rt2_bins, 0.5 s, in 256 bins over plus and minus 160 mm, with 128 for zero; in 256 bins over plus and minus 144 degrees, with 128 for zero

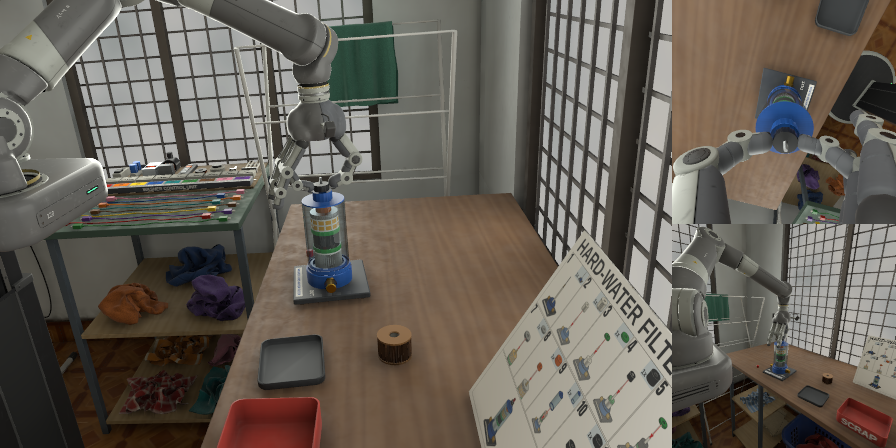R 575 238 1060, 0 0 -100, -90 -43 0, 29, tips 0 -26 158, 30 95 176, 0 26 161, -30 96 176. Base. Camera 844 -839 1437, -21 90 -38, 98 19 -8

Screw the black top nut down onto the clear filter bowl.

0 128 128 127 128 128 184 199 128 127 128 128 139 122 128 129 128 128 138 122 128 128 128
